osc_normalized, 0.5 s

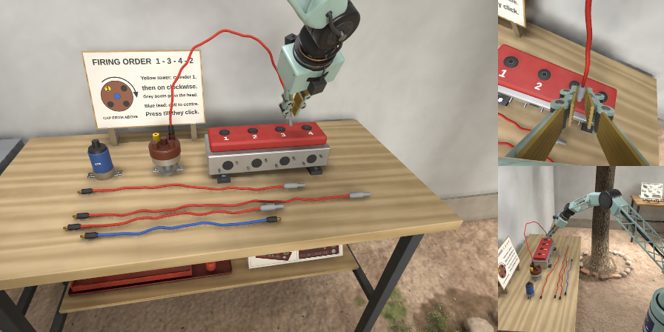R 900 -778 214, 58 -8 -81, 16 -97 20, 16. Base. Camera 149 -496 569, 80 -17 -58, -19 -98 3

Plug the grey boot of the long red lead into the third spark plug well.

[0.169, 0.041, -0.077, 0.264, -0.201, -0.210, 1.00, 0.000, 0.000, 0.000]
